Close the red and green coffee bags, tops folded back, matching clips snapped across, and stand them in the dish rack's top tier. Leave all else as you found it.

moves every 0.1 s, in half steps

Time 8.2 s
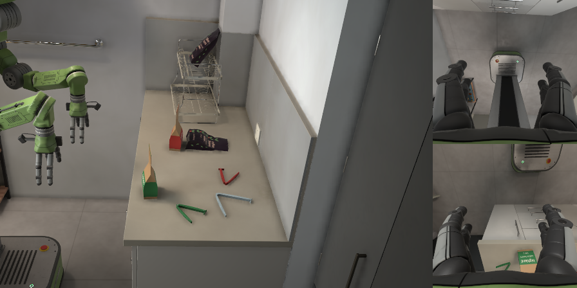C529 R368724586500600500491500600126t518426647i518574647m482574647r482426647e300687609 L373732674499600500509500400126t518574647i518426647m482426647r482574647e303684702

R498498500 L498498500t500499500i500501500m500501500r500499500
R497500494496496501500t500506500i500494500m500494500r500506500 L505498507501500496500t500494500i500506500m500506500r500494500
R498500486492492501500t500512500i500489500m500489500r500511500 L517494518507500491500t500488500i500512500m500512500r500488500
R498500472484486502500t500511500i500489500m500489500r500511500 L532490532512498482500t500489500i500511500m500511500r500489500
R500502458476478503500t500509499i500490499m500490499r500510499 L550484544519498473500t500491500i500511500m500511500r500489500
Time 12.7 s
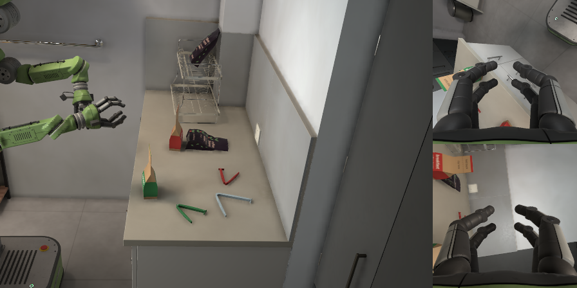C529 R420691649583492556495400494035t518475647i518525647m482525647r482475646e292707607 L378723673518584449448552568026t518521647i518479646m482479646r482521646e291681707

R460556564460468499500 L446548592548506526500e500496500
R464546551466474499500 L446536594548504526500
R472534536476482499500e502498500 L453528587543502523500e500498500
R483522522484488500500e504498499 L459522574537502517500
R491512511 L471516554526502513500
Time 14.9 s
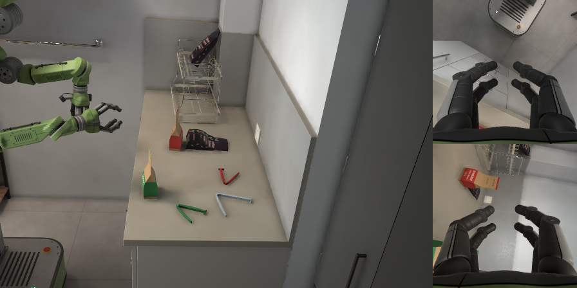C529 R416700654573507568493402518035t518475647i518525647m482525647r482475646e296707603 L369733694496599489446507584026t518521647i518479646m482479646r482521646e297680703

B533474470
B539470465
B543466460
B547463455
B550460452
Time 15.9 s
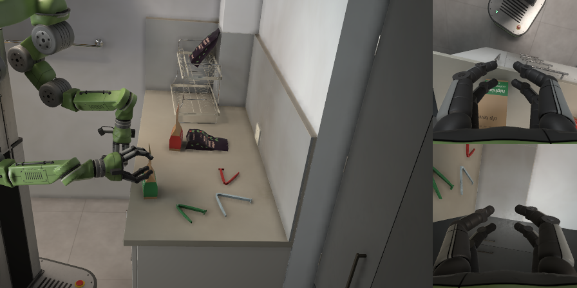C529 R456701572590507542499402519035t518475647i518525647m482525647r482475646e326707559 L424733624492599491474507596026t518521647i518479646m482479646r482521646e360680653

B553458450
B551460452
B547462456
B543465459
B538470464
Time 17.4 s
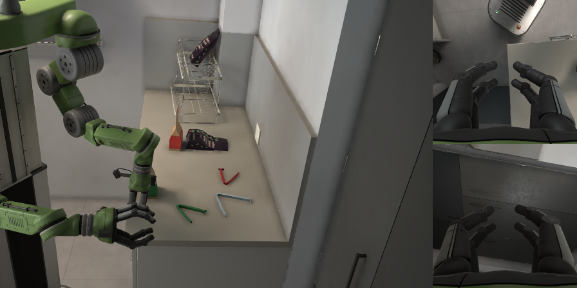C529 R468701491599507515504402518035t518475647i518525647m482525647r482475646e339707517 L451733550490599494503507600026t518521647i518479646m482479646r482521646e396680599

hold
hold
hold
hold
L499500504
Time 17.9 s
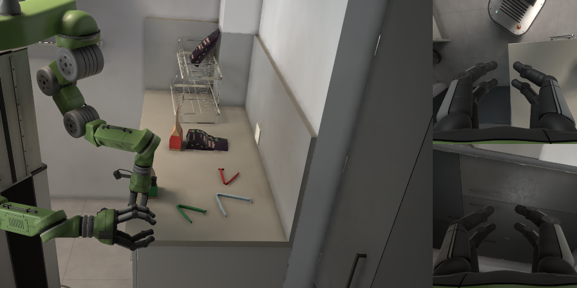C529 R468701490599507515504402518035t518475647i518525647m482525647r482475646e340707517 L451733550490599494503507600026t518521647i518479646m482479646r482521646e396680599

L509502509504502497500
L520504517509506495500
L536510530515510490500
L550514542521512489500
L564518554523512493500
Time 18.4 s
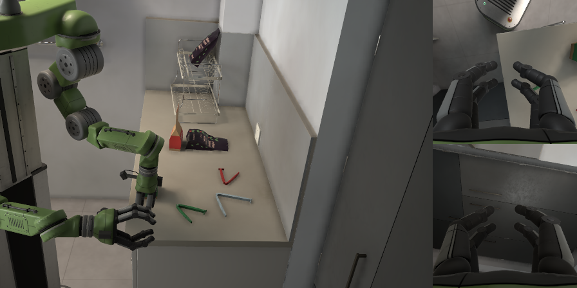C529 R468701490599507515504402518035t518475647i518525647m482525647r482475646e340707517 L459735556495600504509496600026t518521647i518479646m482479646r482521646e399681597

L575520563522512499500
L582522568517512506500
L586522571514510512500
L588524571509508521500
L588524571503508526500
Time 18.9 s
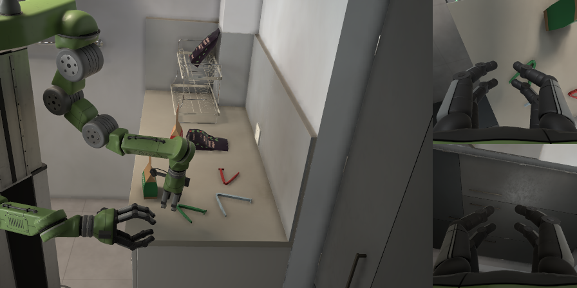C529 R468701490599507515504402518035t518475647i518525647m482525647r482475646e340707517 L481742574487597519520484597026t518521647i518479646m482479646r482521646e417683590

L586524569498506531500
L584522568494504533500
L572518559492504531500
L559514549492502527500
L541510535493502521500
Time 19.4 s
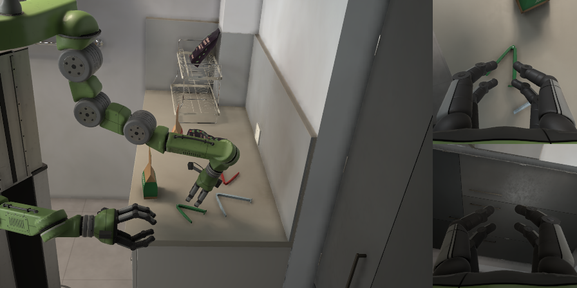C529 R468701490599507515505402518035t518475647i518525647m482525647r482475646e339707517 L500747591459590515527497596026t518521647i518479646m482479646r482521646e450675591

L525504523496502513500
L510500511499500504500
hold
hold
L498498498
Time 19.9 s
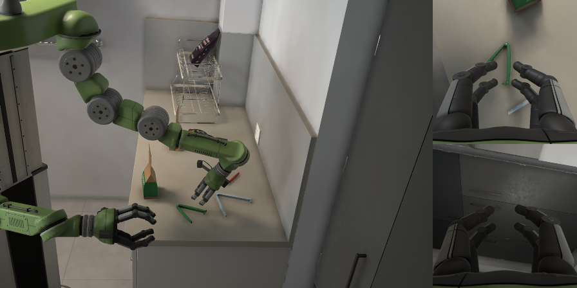C529 R468701490599507515504402518035t518475647i518525647m482525647r482475646e339707517 L504748594454588513527500596026t518521647i518479646m482479646r482521646e458672592

hold
hold
hold
hold
hold
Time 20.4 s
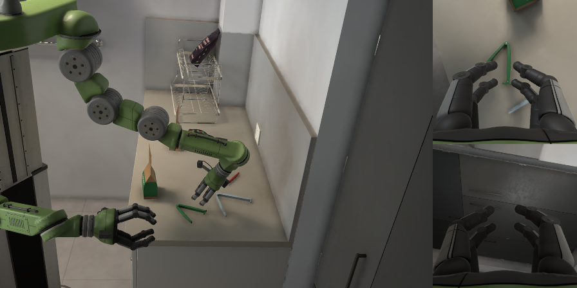C529 R468701490599507515504402518035t518475647i518525647m482525647r482475646e339707517 L504748594454588513527500596026t518521647i518479646m482479646r482521646e459672592

L496496499
hold
hold
hold
L493510505
L485524510
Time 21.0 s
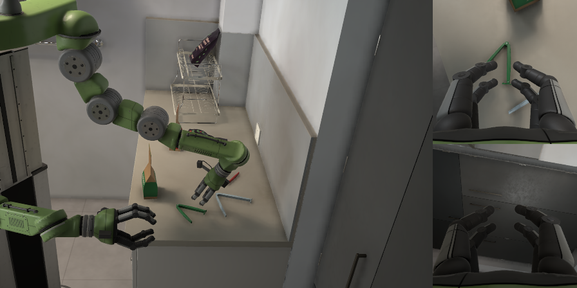C529 R468701490599507515504402518035t518475647i518525647m482525647r482475646e339707517 L504749594454588513527500596026t518521647i518479646m482479646r482521646e458673592

L480536517500498500500
L478542519
L482540515
L487534508
L492526503
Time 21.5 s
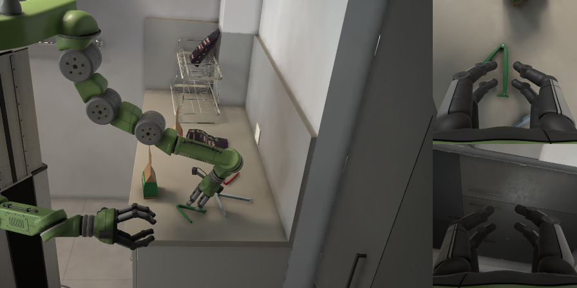C529 R468701490599507515504402518035t518475647i518525647m482525647r482475646e339707517 L499759598453588512526500596026t518521647i518479646m482479646r482521646e456678594

L496522501
L496512499
hold
hold
hold
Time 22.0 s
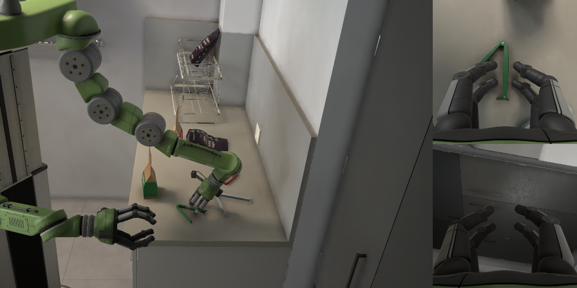C529 R468701490599507515504402518035t518475647i518525647m482525647r482475646e339707517 L499762598454588513526500596026t518521647i518479646m482480646r482521646e456679594

Lt500495500i500505500m500504500r500495500
hold
Lt500495500i500505500m500504500
Lt500495500i500505500m500504500r500495500
Lt500495500i500505500m500504500r500495500
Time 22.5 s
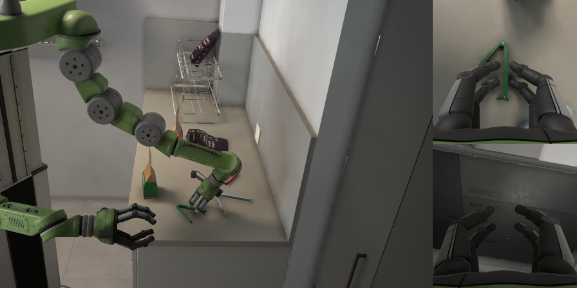C529 R468701490599507515504402518035t518475647i518525647m482525647r482475646e339707517 L499762598454588513526500596013t518514647i518486647m482484646r482516647e456679594

Lt500495500i500505500m500504500r500495500
L498500500t500495500i500505500m500504500r500495500
Lt500495500i500505500m500504500r500495500
Lt500495500i500505500m500504500r500495500
Lt500496500i500505500m500505500r500494500
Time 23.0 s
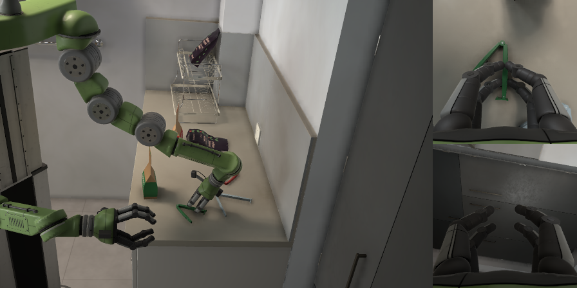C529 R468701490599507515504402518035t518475647i518525647m482525647r482475646e339707517 L499762598454588513526500596000t518507647i518492647m482488647r482512647e456679594

Lt500498499i500503499m500504499r500495498
Lt500495497i500508496m500508496r500490495
Lt500498498i500504497m500504497r500494497
Lm500504498
hold
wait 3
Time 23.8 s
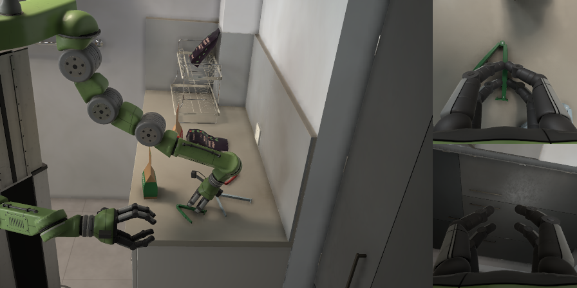C529 R468701490599507515504402518035t518475647i518525647m482525647r482475646e339707517 L499762598454588513526500596000t518506646i518493646m482489646r482511646e456679594

L496484501
L496466497500498500500
L494448485500490498500
L490438469499482496500
L480436444499466492500
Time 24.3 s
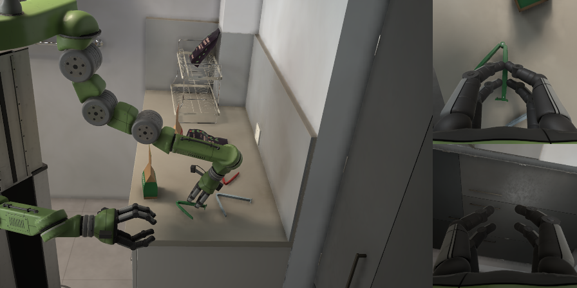C529 R468701490599507515504402518035t518475647i518525647m482525647r482475646e339707517 L499755596454588510522500598000t518506646i518493646m482489646r482511646e452677593

L473438421499450490500
L472440407497442490500
L471438403495440493500
L471438401495438495500
L471438401494436497500e453480492
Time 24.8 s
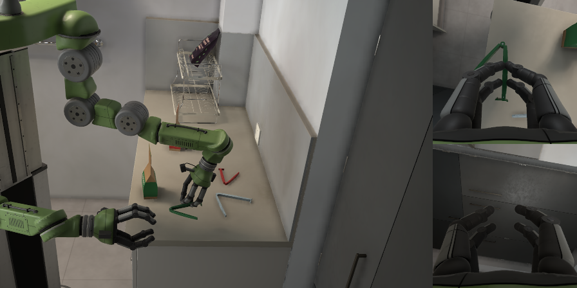C529 R468701490599507515504402518035t518475647i518525647m482525647r482475646e339707517 L492737570464592487470502595000t518506646i518493646m482489646r482511646e439668591

L471440401492438501500e453496494
L469438401490438503500e455506494
Re502502500 L471438401489438506500e457518496
Re502498500 L471438401487438508500e459526495
Re500498500 L471440401485440510500e465530495
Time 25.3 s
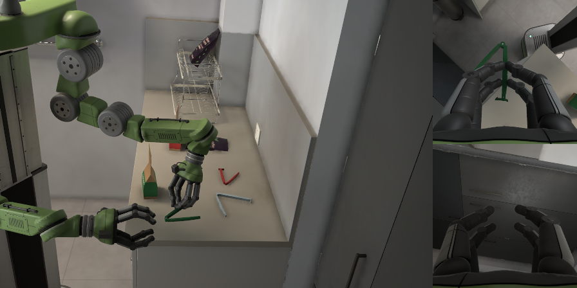C529 R468701490599507515504402518035t518475647i518525647m482525647r482475646e339707517 L486720543477590463423507564000t518506646i518493646m482489646r482511646e427670589

Re502498500 L469440403483442512500e467528494
L471442405482444515500e471520496
Re502500500 L472444411482446517500e475516495
L476452423484454516500e479510495
L480460438485464512500e481504496
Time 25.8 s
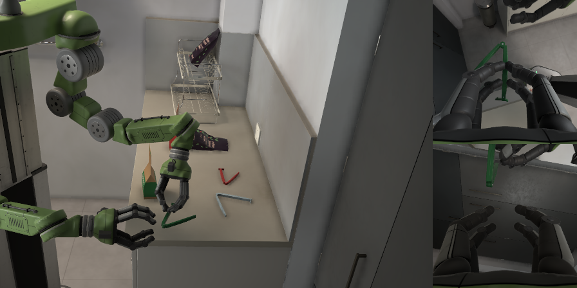C529 R468701490599507515504402518035t518475647i518525647m482525647r482475646e339707517 L479706519489581443402501520000t518506646i518493646m482489646r482511646e419675587

L486472457489476510500e488504498
Re502500500 L490480473493484505500e496510497
L494490487496492503500
hold
hold
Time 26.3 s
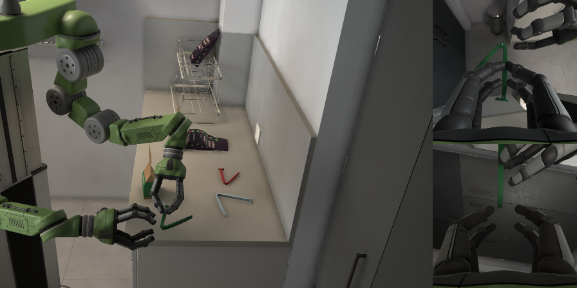C529 R468701490599507515504402518035t518475647i518525647m482525647r482475646e339707517 L477701511494578437400497506000t518506646i518493646m482489646r482511646e417676587

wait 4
L498500502
hold
hold
hold
B499502500
B495507500
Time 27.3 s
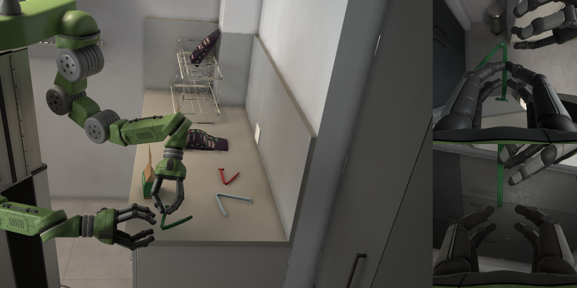C529 R468701490599507515504402518035t518475647i518525647m482525647r482475646e339707518 L478701512493578437400497506000t518506646i518493646m482489646r482511646e417676587

B490516500
L499498508 B484524500
B479532500
B474539500
B470546500
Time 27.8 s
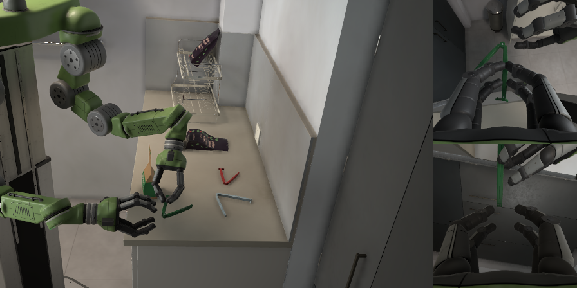C529 R467701506599507515504402518035t518475647i518525647m482525647r482475646e338707534 L477702528494578437400497506000t518506646i518493646m482489646r482511646e416676604

B467550501
B464553501
B463556500
B462558500
B462558500
